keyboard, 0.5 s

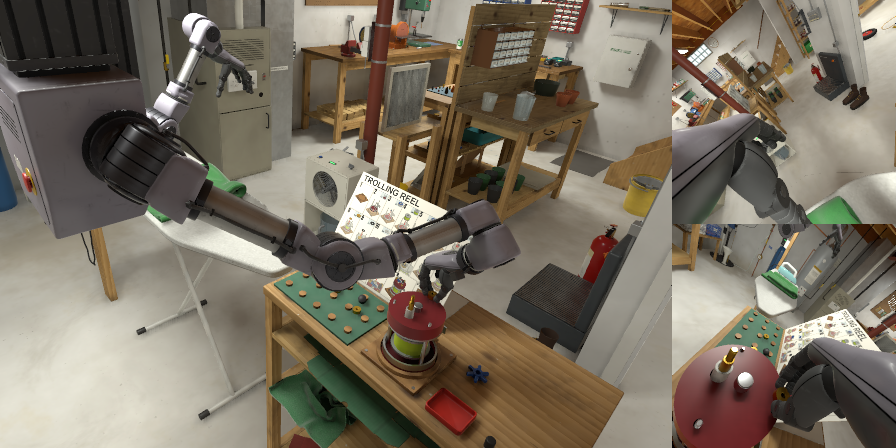R 271 642 797, -1 100 3, -55 -3 84, 14, tips 15 33 124, 22 62 125, 5 62 125, -12 43 55, -28 40 51. L -309 390 1478, 0 100 0, -73 0 -68, 96, tips 15 12 123, 26 -105 124, 5 -106 125, -16 -106 122, -40 -102 103. Base. Camera 805, 4 51 86, 100 -7 0

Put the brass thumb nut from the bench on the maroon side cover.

R> d1 f2 e7 x14
